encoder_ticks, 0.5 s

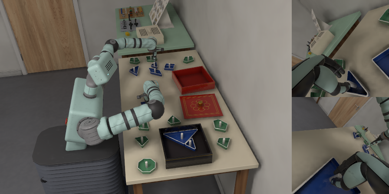R joints 120 22 -87 92 117 -47 7, 419 193 831, 0 0 -100, -13 99 0, 7, tips 13 25 105, 18 45 106, 4 46 106. L joints 121 99 -121 68 100 -78 102, 530 695 863, 0 0 -100, -15 -99 0, 22, tips 13 -22 104, 18 -56 105, 4 -57 105. Torso joints 102. Base. Camera 341 -1302 1924, 4 82 -57, 99 -10 -7
3416,2303,1060,3097,3374,1510,2124,7,13,25,105,18,45,106,4,46,106,3430,3170,666,2820,3187,1161,3208,22,13,-22,104,18,-56,105,4,-57,105,102,0,0,2048

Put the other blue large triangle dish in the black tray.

3427,2314,1072,3105,3386,1501,2128,0,13,33,103,18,43,104,4,42,104,3431,3171,666,2821,3187,1161,3209,22,13,-23,104,18,-56,105,4,-56,105,102,0,0,2048
